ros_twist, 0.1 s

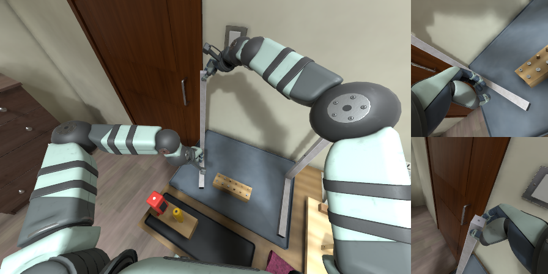R 678 70 452, 6 59 -80, 99 6 11, 7, tips 12 29 103, 12 61 104, 5 38 53, -8 36 47. L 452 74 167, -3 -4 -100, -97 26 2, 16, tips 13 -26 104, 20 -54 105, 5 -54 105, -9 -34 55. Base. Head 6 48. Camera 133 9 700, 67 6 -74, 10 -100 0

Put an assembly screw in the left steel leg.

right_twist: {linear: {x: 0.000, y: -0.005, z: 0.002}, angular: {x: 0.00, y: 0.00, z: 0.00}}
right_gripper: {position: 0.000}
right_thumb: {thumb_x: 0.000, thumb_y: 0.000, thumb_z: 0.000}
right_index: {index_x: 0.000, index_y: 0.000, index_z: 0.000}
right_middle: {middle_x: 0.000, middle_y: 0.000, middle_z: 0.000}
right_ring: {ring_x: 0.000, ring_y: 0.000, ring_z: 0.000}
left_twist: {linear: {x: -0.057, y: -0.230, z: -0.100}, angular: {x: 0.09, y: -0.10, z: 0.05}}
left_gripper: {position: 0.018}
left_thumb: {thumb_x: 0.000, thumb_y: 0.000, thumb_z: 0.000}
left_index: {index_x: 0.000, index_y: 0.000, index_z: 0.000}
left_middle: {middle_x: 0.000, middle_y: 0.000, middle_z: 0.000}
left_ring: {ring_x: 0.000, ring_y: 0.000, ring_z: 0.000}
cmd_vel: {linear: {x: 0.000, y: 0.000}, angular: {z: 0.00}}
head: {pan: 0.00, tilt: 0.00}
